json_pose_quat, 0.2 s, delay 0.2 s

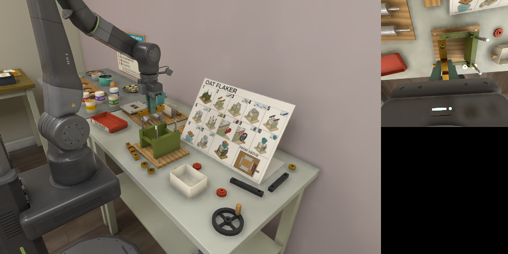R 387 -5 1035, 1 0 -100, 0 -100 0, 16. Base. Camera -84 -776 1431, 59 66 -47, 76 -66 2
{"arm": {"position": [0.387, -0.005, 1.035], "rotation": [0.001, 1.000, 0.000, 0.004], "gripper": 0.016}, "base": [0.000, 0.000, 0.000]}

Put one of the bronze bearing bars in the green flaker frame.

{"arm": {"position": [0.387, -0.005, 1.026], "rotation": [0.001, 1.000, -0.001, 0.003], "gripper": 0.000}}
